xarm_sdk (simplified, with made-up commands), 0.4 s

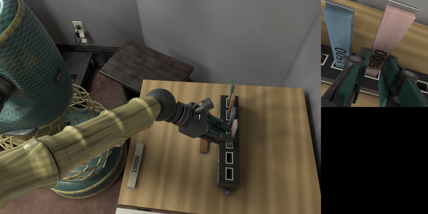R 819 -159 105, 78 5 -63, 7 -100 0, 24. Camera 768 -529 850, -18 50 -85, 98 20 -9
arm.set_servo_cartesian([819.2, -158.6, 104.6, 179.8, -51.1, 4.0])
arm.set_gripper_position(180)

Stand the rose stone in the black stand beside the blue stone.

arm.set_servo_cartesian([818.6, -159.3, 87.2, 179.8, -51.2, 4.0])
arm.set_gripper_position(2)
